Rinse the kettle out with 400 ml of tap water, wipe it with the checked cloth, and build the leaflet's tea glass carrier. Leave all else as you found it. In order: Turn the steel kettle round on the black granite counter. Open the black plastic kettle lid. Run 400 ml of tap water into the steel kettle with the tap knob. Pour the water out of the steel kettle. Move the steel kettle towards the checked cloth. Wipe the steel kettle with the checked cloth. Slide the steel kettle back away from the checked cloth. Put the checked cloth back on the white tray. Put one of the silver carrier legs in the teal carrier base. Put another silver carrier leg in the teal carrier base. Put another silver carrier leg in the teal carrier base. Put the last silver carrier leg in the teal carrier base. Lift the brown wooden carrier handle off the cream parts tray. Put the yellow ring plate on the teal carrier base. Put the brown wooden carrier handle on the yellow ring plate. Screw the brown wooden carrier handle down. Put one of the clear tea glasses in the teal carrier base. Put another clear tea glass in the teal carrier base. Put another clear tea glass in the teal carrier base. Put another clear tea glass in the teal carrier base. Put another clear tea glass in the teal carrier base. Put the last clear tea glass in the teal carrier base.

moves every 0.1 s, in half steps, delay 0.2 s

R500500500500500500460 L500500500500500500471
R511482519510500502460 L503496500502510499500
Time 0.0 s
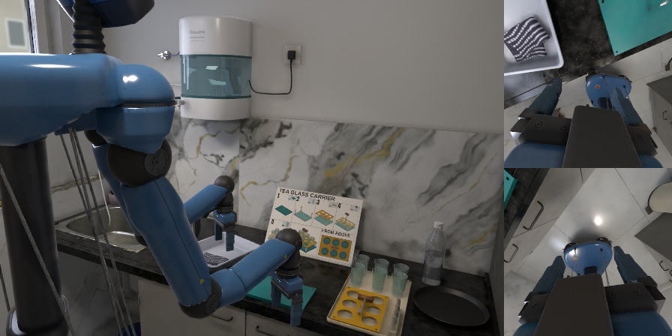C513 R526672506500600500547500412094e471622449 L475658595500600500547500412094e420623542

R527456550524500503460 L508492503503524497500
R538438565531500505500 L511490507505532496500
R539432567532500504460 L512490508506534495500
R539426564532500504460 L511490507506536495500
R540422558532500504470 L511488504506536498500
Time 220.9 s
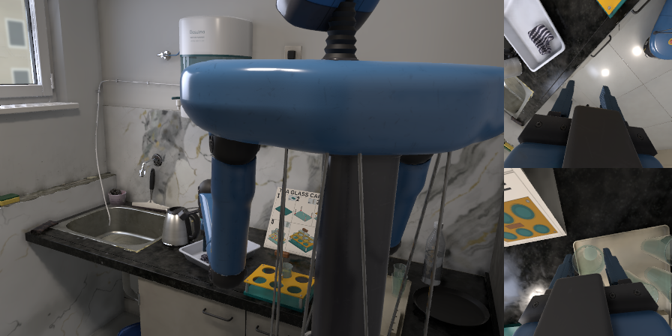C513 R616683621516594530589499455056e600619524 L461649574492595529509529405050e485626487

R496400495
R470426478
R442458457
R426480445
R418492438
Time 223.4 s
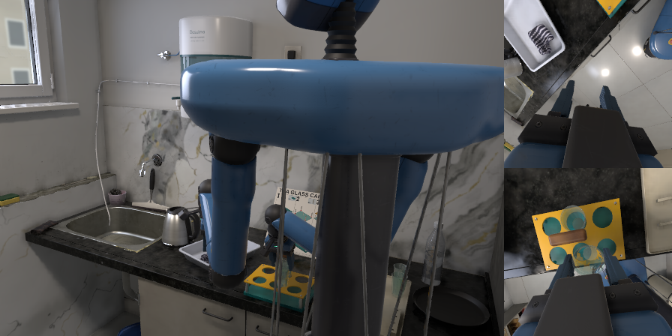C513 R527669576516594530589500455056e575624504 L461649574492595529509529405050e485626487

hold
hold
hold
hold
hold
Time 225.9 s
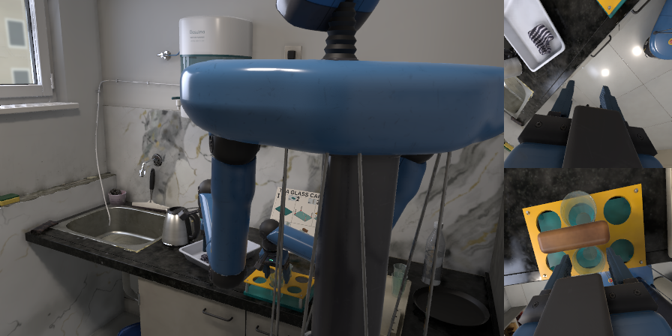C513 R526682577516594530589500455067e575623505 L461649574492595529509529405050e485627487

R498454494
R501416486500498500500
R537444482500490500500
R579488482500484500503
R599506489500480500500
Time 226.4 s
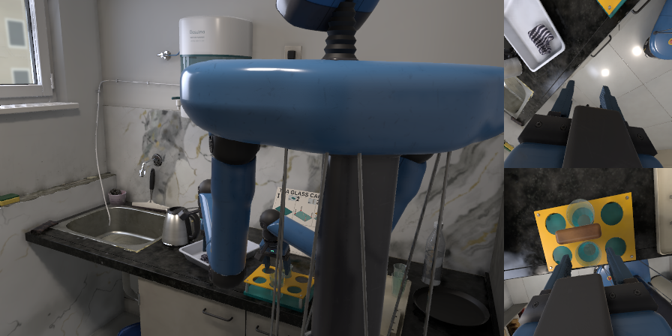C513 R526671576515594531590500456067e575624504 L461649574492595529509529405050e485626487

R599506499500478500500
R595504513500478500500
R592504524500478497500
R588504532500478497500
R588502538500478500500
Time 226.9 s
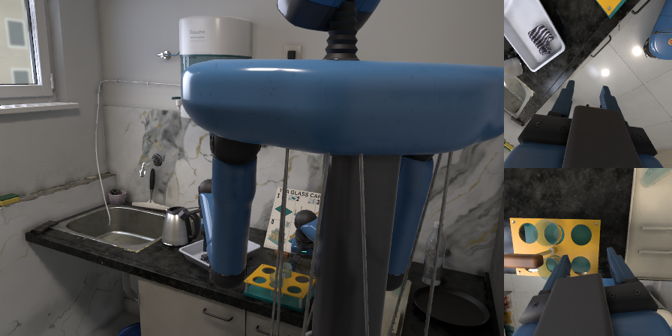C513 R556673576507594533597500477070e593628490 L462649573492595529509529405050e485626487

R587500544502478499500
R589500545502478499500
R589500548500478500500
R587500549502478499500
R587500549500478497500
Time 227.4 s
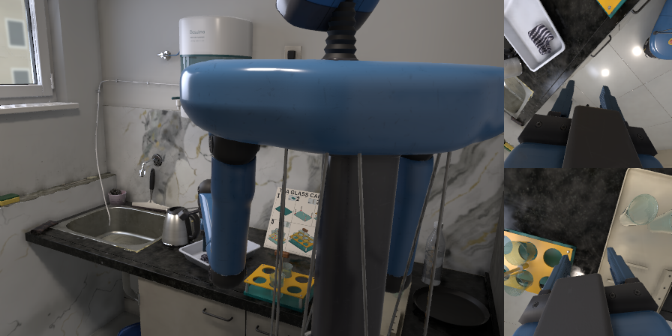C513 R578673587500594534600501497070e595628489 L461649574492595529509529405050e485626487

R587500549500476497500
R587498549500476500500
R582500546500480500500
R550500528500488497500
hold
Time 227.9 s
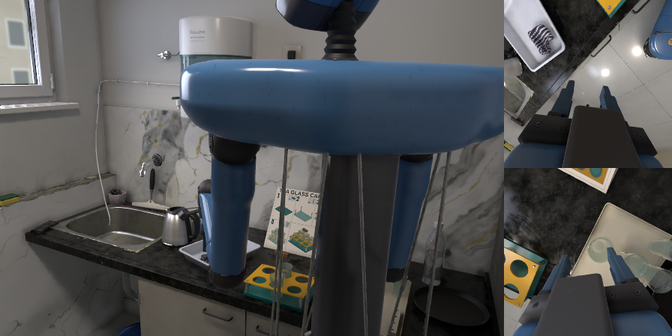C513 R602673600493594533598501519070e597627500 L461649574492595529509529405050e485627487

R499498498
R497498497500500500500
hold
hold
hold
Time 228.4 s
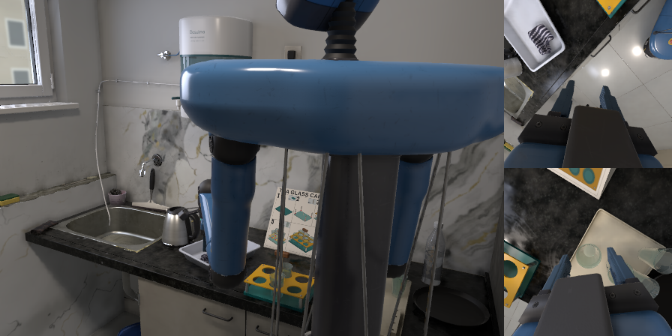C513 R606673603492594533597500523070e599626504 L461649573492595529509529405050e485626487

hold
hold
R497516497
R497534497
R499546498
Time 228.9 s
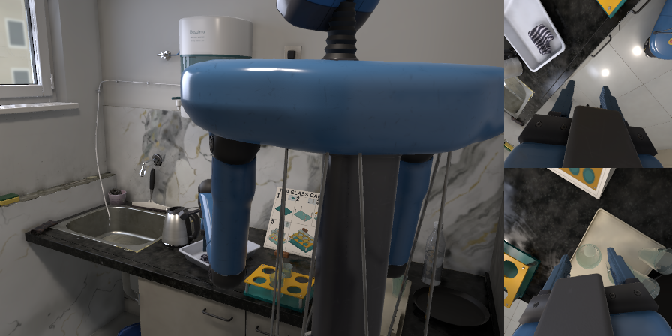C513 R606674603492594533597500523070e599626504 L461649574492595529509529405050e485626487

R500548500
R502530499
hold
R499498498
R499498498500500500482
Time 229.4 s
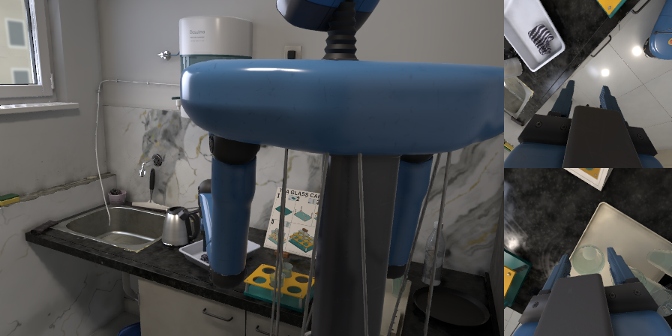C513 R606684602492594533597500523070e599626504 L461649574492595529509529405050e485626487

hold
hold
hold
hold
hold
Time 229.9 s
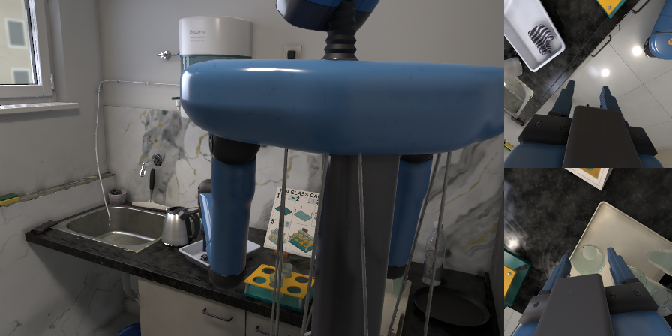C513 R606684602492594533597500523066e599626504 L461649574492595529509529405050e485626487

R500500500500500500493
hold
hold
R500454500
R500410500
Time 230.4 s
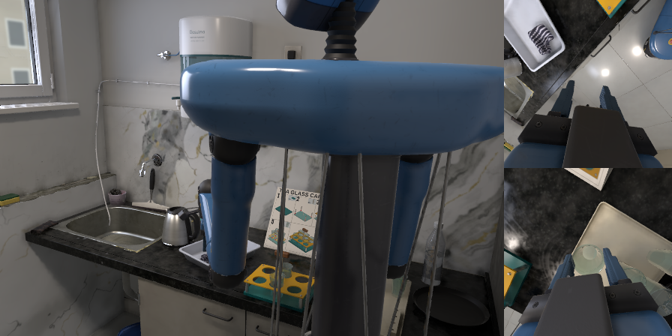C513 R606684602492594533597500523056e599626504 L461649574492595529509529405050e485626487

R500394500
R492404499500498500500
R456444488500488500500
R415488478500478500500
R397508472500472500500
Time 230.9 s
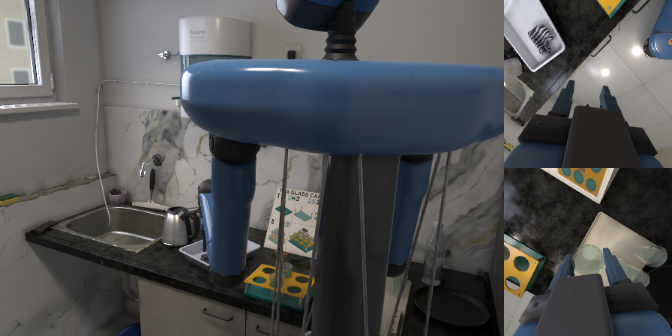C513 R604662602492594533597500525056e599626505 L461649574492595529509529405050e485626487

R396510471501472502500
R395510469501472502500
R396508471500470500500
R399508471498470501500
R399512471498472501500
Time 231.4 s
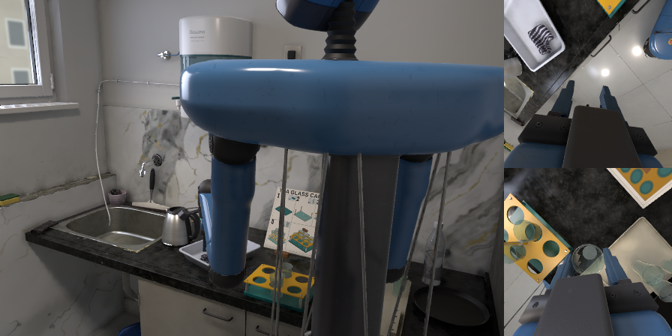C513 R576664594484594530587499549056e595627499 L461649574492595529509529405050e485626487

R401518471501474502500
R413520475501478502500
R449512483498486501500
R482504494
hold
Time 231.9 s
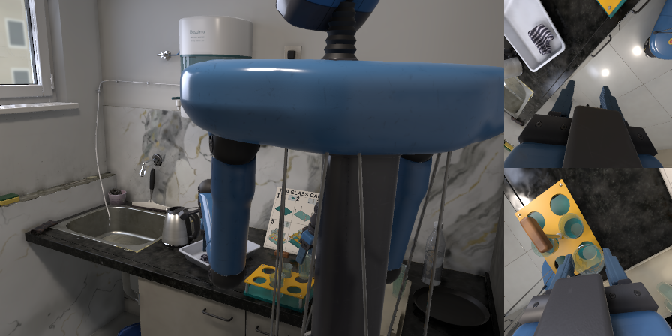C513 R550668587477594525573499568056e591627498 L461649574492595529509529405050e485626487

R503498500
hold
hold
hold
R500506503
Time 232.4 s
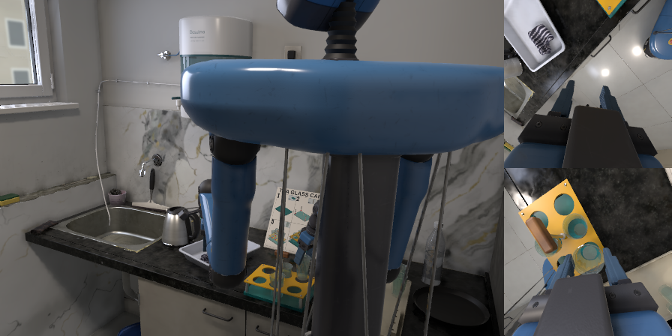C513 R549668587477594524573500569056e591627498 L461649574492595529509529405050e485626487

R500514506
R501526504
R501536502
R502540499
R502538499
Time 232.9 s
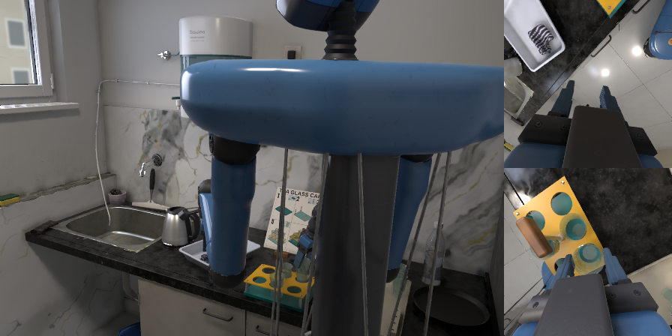C513 R549673588477594524573500569056e591627499 L461649574492595529509529405050e485626487

R500532500
R499524498
R500512497
R502504499
hold
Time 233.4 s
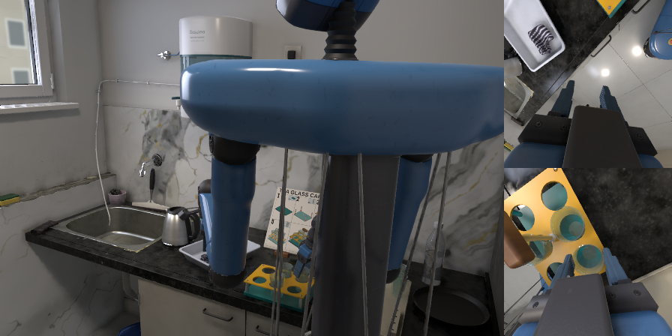C513 R549682588477594525573500569056e591627498 L461649574492595529509529405050e485626487

hold
R500500500500500500500
hold
hold
hold
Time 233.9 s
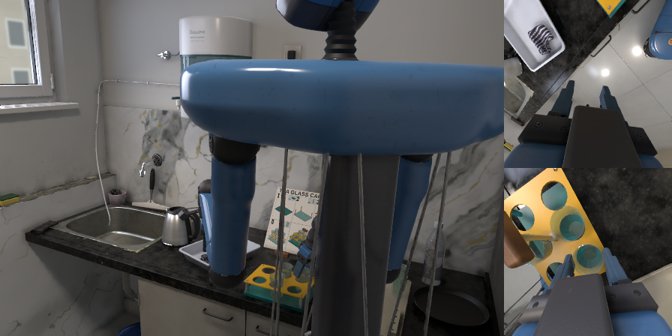C513 R549682588476594525573500569056e591627498 L461649574492595529509529405050e485626487

hold
hold
hold
hold
R500500500500500500511
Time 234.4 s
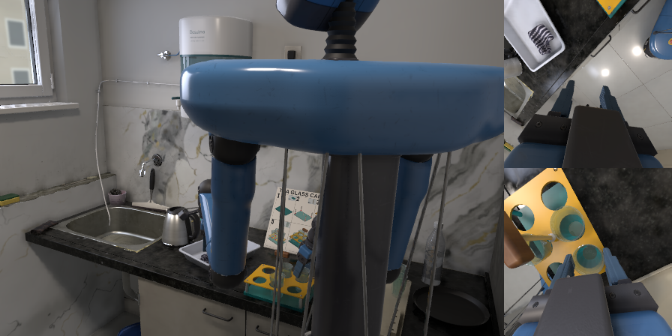C513 R549682588476594525573500569056e591627498 L461649574492595529509529405050e485626487

hold
hold
hold
hold
hold
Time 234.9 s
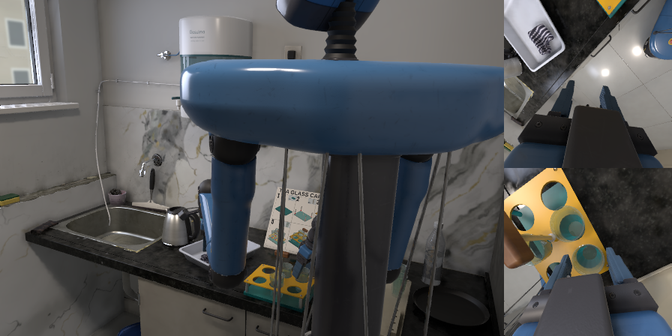C513 R549682588476594525573500569067e591627498 L461649574492595529509529405050e485626487

R511458488
R527422479
R562444489497498497500
R595484506493494492503
R607502514492492491500
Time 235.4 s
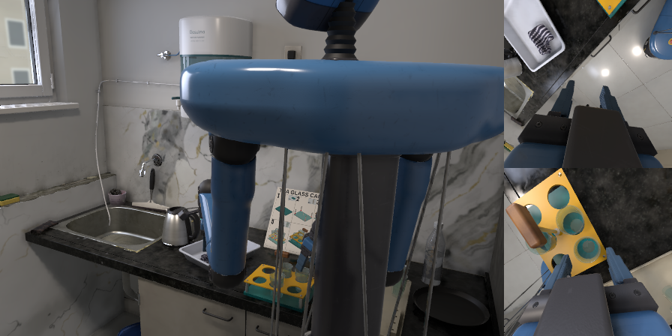C513 R554672585476594525573500569067e592627496 L461649574492595529509529405050e485626487

R610506514492492491500
R610504514492494491500
R610502514491494489500
R610502511492492488500
R610502511494492490500
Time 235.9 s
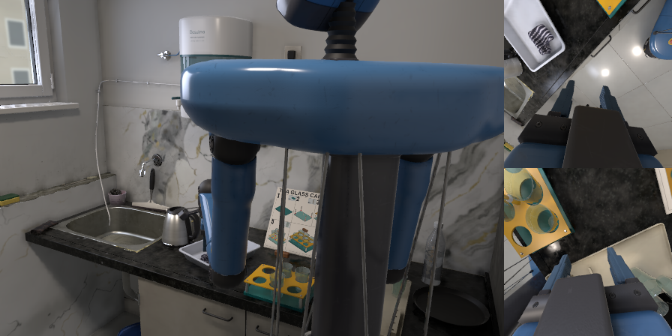C513 R583672588482597516568500574070e595627499 L461649574492595529509529405050e485626487

R611502513492492491500
R611502516492494491500
R610504514492494491500
R601504511492492491500
R563500506496496493500
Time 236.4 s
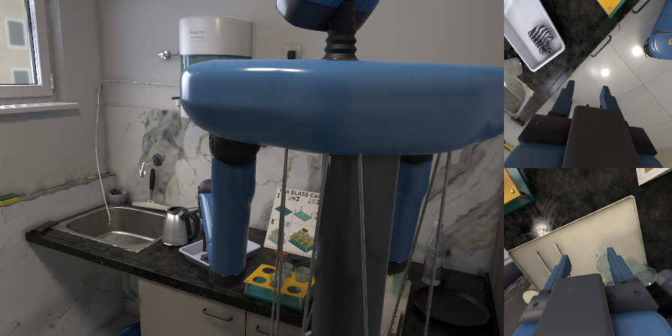C513 R613673592489599508562500578070e601625508 L461649574492595529509529405050e485626487

hold
hold
hold
R500500500
hold
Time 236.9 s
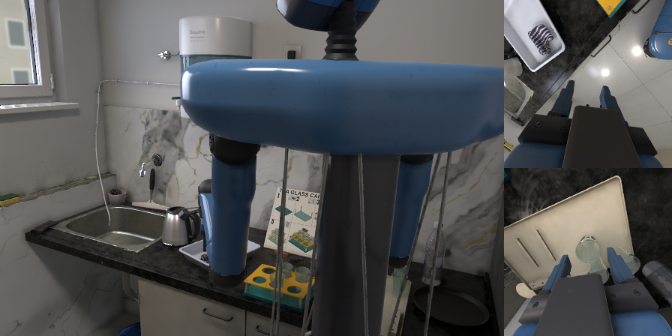C513 R624673593493600505560500580070e605623513 L461649574492595529509529405050e485626487

hold
hold
R502516499
R503534497
R503546497
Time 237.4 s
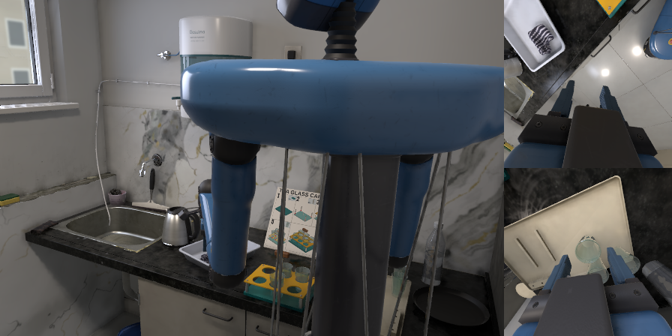C513 R625674593493600506560500580070e605623513 L461649574492595529509529405050e485626487

R502546499
R500528500
R500508500
hold
R499500498500500500482
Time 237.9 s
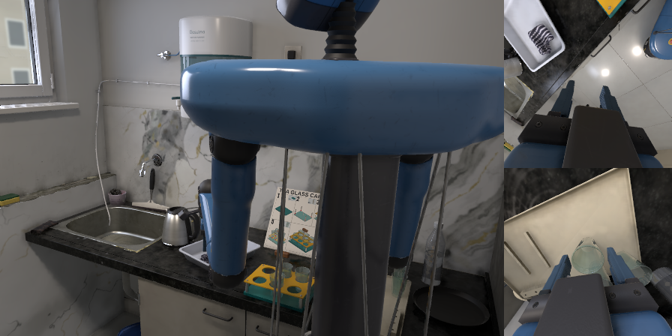C513 R625684592493600505560500580070e605623513 L461649574492595529509529405050e485626487

hold
hold
hold
hold
hold
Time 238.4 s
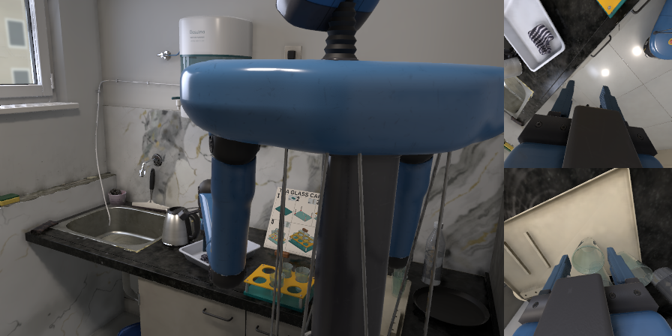C513 R625684592493600505560500580063e605623513 L461649574492595529509529405050e485626487

R500498500500500500492
hold
hold
R500498500500500500504
R500492500
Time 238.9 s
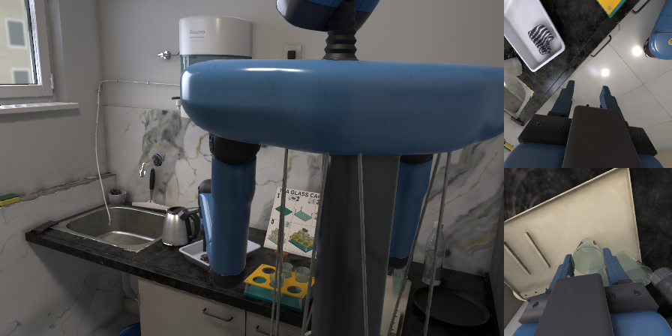C513 R625684592493600505560500580056e605623513 L461649574492595529509529405050e485627487

R500454500
R500414500
R500398500
R493404501
R454442508498498501500
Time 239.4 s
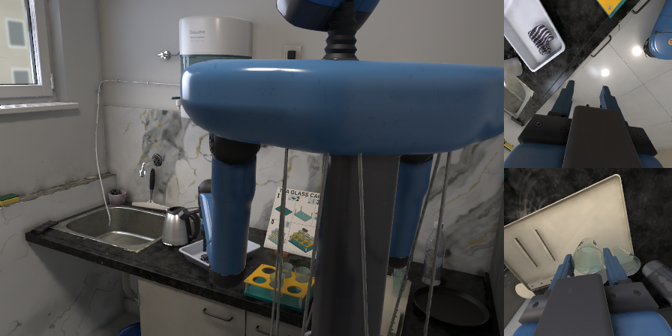C513 R625671592493600506560499580057e605623513 L461649574492595529509529405050e485626487

R415484515498494501500
R398504519500494500500
R393506520500496500500
R395504519500496500500
R395504519501494502500
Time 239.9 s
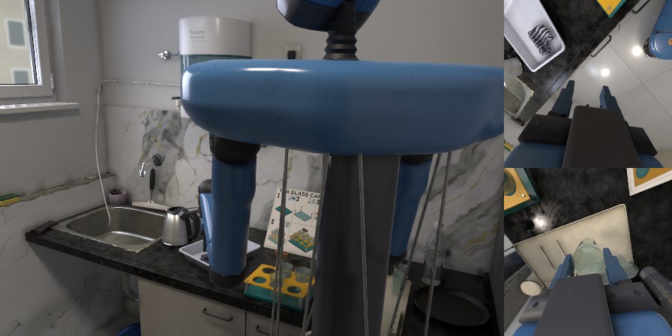C513 R607662596493600505557500582057e601622516 L461649574492595529509529405050e485626487

R398504519501494502500
R398504519501496502500
R395504519498496501500
R396504520500494500500
R398504519501494502500
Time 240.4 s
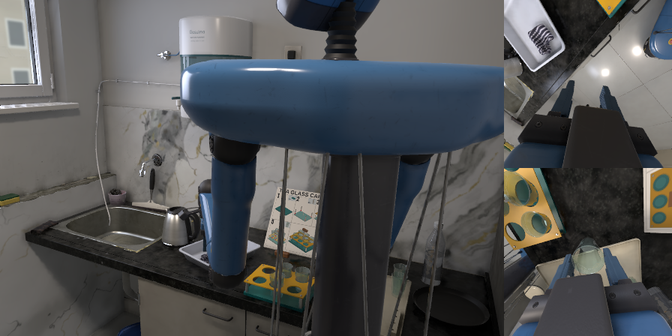C513 R577664601493600505554500584057e592621520 L461649574492595529509529405050e485626487

R397504518501494502500
R397504518
R398504519501496502500
R398502519501494502500
R399502518500494500500
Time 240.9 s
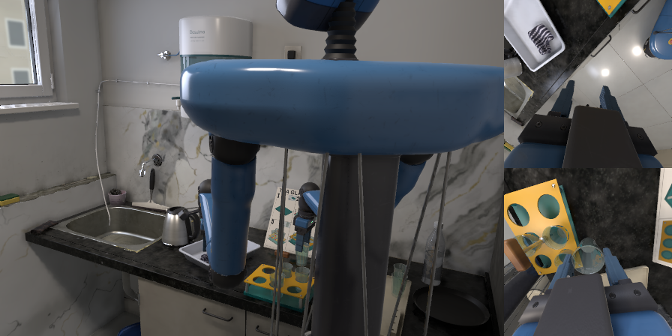C513 R548665607493600504550500587057e581615529 L461649574492595529509529405050e485626487

R406504507500496500500
R416504491501496502500
R433504468
R449502449
R458502433
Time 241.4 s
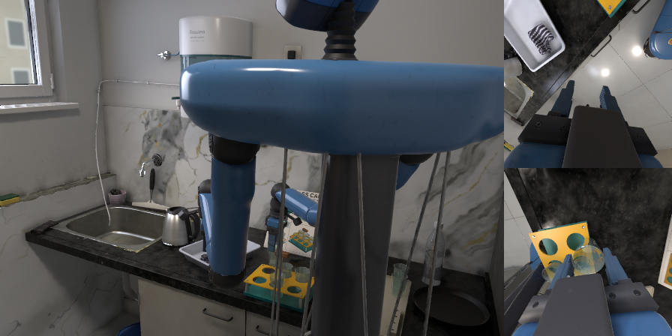C513 R522667608493600504545500589057e567606536 L461649574492595529509529405050e485626487

R463504423
R465506419
R469506424
R482504455
R495500485
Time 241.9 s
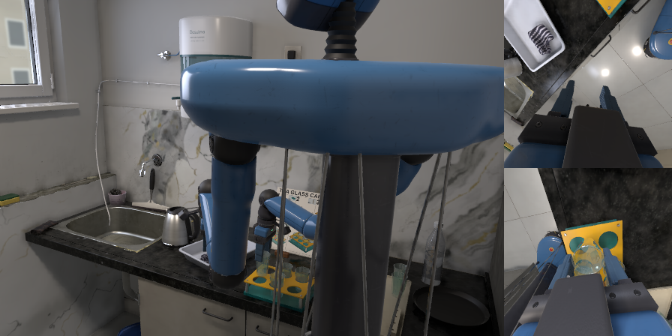C513 R511668588492600505546499589057e565613525 L461649574492595529509529405050e485626487

hold
hold
hold
hold
hold
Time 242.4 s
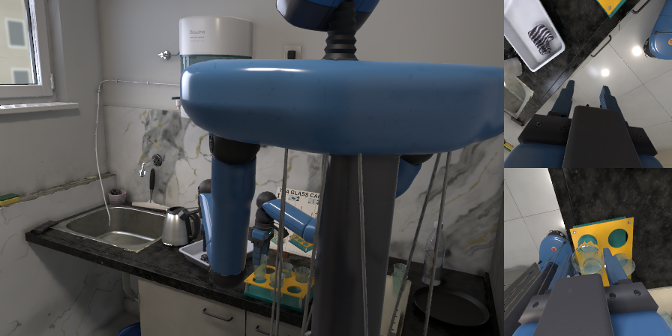C513 R510669585492600504545500589057e565615521 L461649574492595529509529405050e485626487

R499506498
R499516498
R500526500
R500536500
R500540500
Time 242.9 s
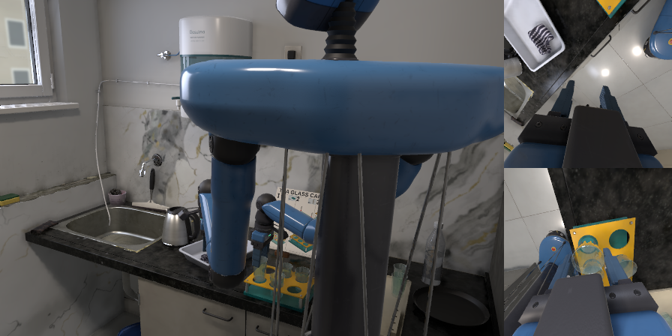C513 R509671585492600504545500589057e565615521 L461649574492595529509529405050e485626487

R500538500
R500532500
R502524499
R502512499
hold
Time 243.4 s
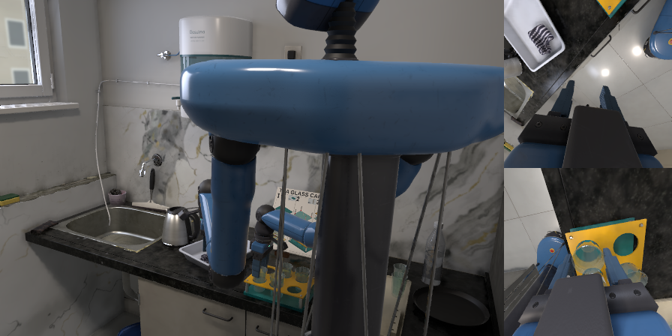C513 R509682585492600504545500589057e565614521 L461649574492595529509529405050e485626487

hold
R500502500500500500511
hold
hold
hold
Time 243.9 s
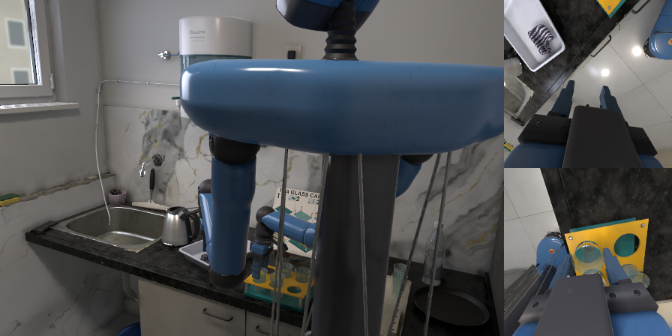C513 R509682585492600505545499589057e565614521 L461649573492595529509529405050e485626487

R500498500
hold
hold
hold
R502454499
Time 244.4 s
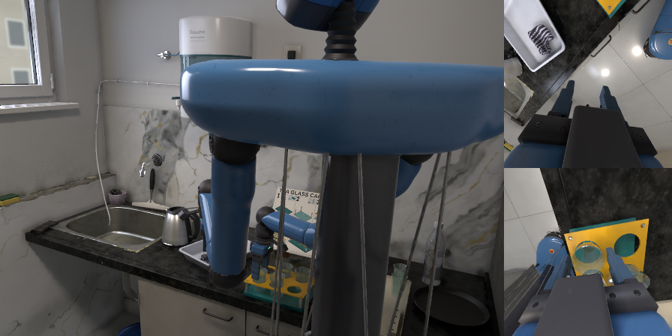C513 R509682585492600505545499589068e565614521 L461649574492595529509529405050e485627487

R506410498
R523398499
R542406503499500498503
R556422516497502500500
R561442532497506500500
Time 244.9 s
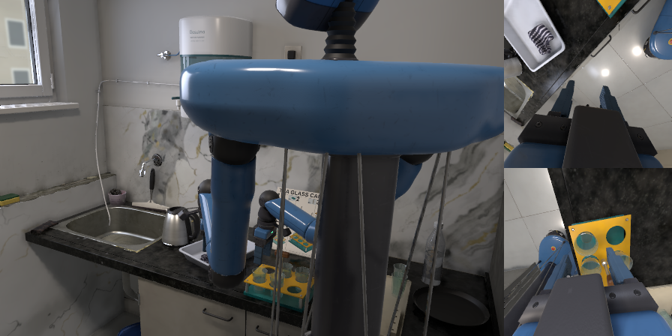C513 R513664585492600505545499589068e567616520 L461649574492595529509529405050e485626487

R567466551499510498500
R570484564499514498500
R575496562500516500500
R582500553502516499500
R587498536502516499500
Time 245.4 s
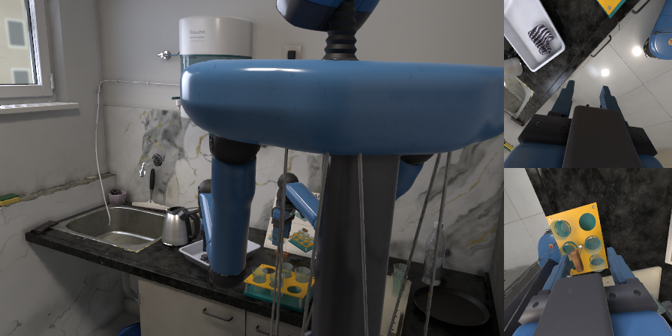C513 R531653597492600504553501585071e572615526 L461649574492595529509529405050e485626487

R589498518500516500500
R595498506500516500500
R597500496502518499500
R597500488502518499500
R601500482499518498500
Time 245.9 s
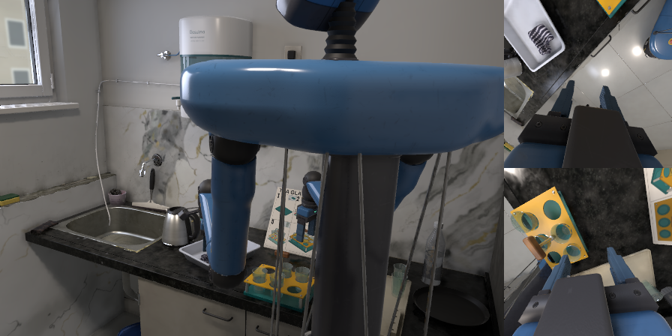C513 R556653604493600506566500575071e582616527 L461649574492595529509529405050e485626487

R601500477499518498500
R601500474500518500500
R603500472500516500500
R604500471499516498500
R602500471499518498500
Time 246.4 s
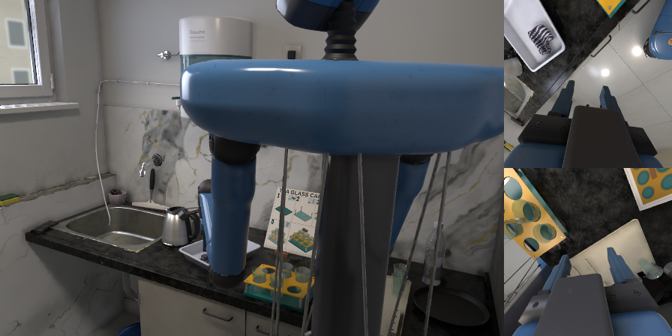C513 R584653598494600507578500563071e593621519 L461649574492595529509529405050e485626487

R602500471499518498500
R603500470499518498500
R603502472502518499500
R598508473502516499500
R593518476499514498500
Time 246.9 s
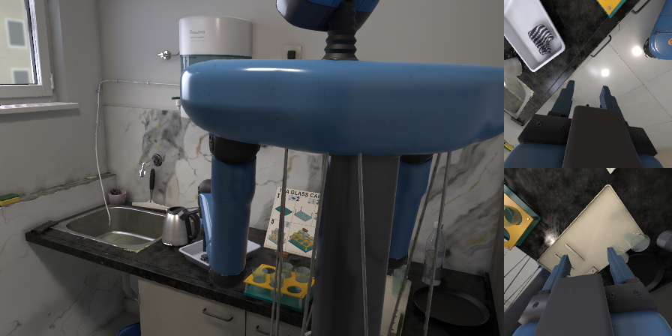C513 R616653589495600508588500547071e602624511 L461649574492595529509529405050e485626487

R581538483499510498500
R569558491499506498500
R559578495
R547582499502502499500
R526554499
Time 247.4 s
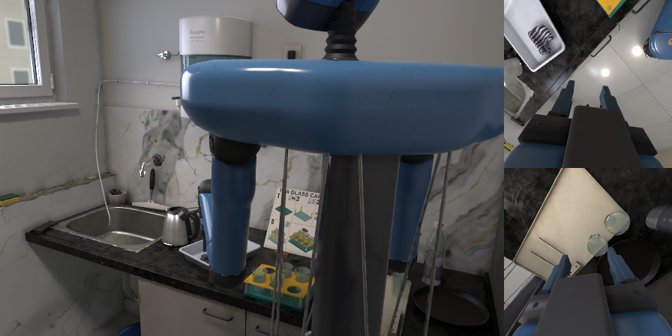C513 R636664584496600508592501540071e606624509 L461649573492595529509529405050e485626487

hold
hold
hold
hold
hold
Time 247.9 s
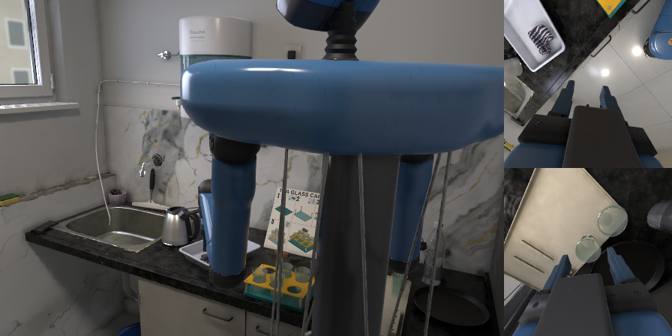C513 R641673584497600508592500539071e608624508 L461649574492595529509529405050e485626487

hold
R500518500
R500536500
R499546498
R499548498
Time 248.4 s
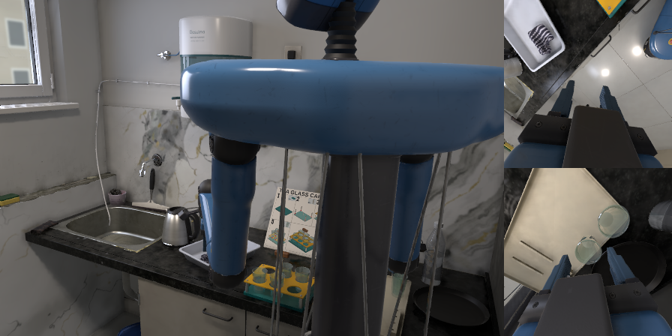C513 R641676584497600508592500539071e608624508 L461649574492595529509529405050e485626487

R500530500
hold
hold
R500500500500500500482
hold
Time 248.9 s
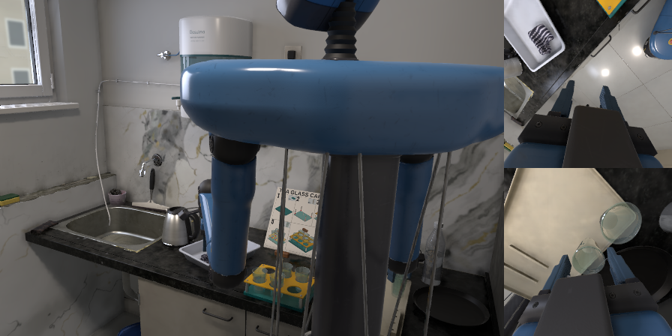C513 R641684584497600508592500539071e607625507 L461649574492595529509529405050e485626487

hold
hold
hold
R499498498500500500493
hold
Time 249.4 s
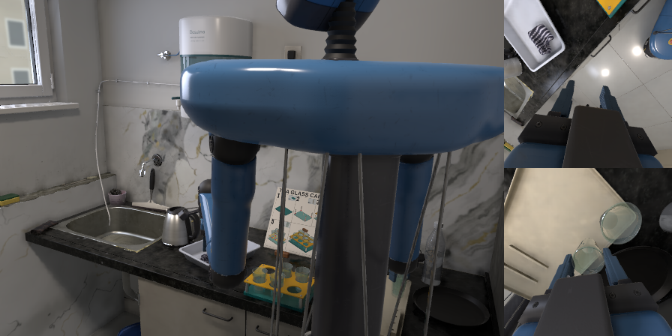C513 R641684584497600508592500539056e607624508 L461649574492595529509529405050e485626487

hold
hold
hold
R500460500
R496424501
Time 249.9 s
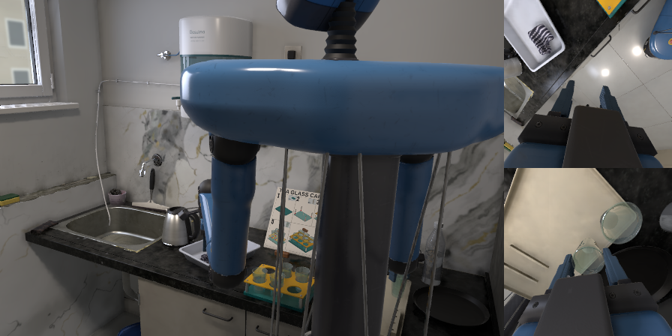C513 R640684584497600508592500539056e607625507 L461649574492595529509529405050e485626487

R471422506
R442436513
R419462519
R405484524
R397496525
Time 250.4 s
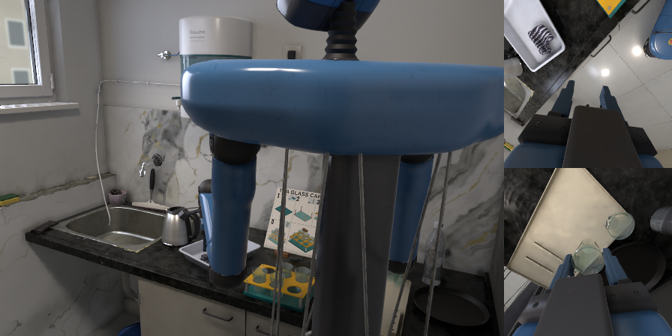C513 R632668586497600508592499539056e606625508 L461649573492595529509529405050e485626487

R395498525
R395500525
R396498523
R396498523
R397498525
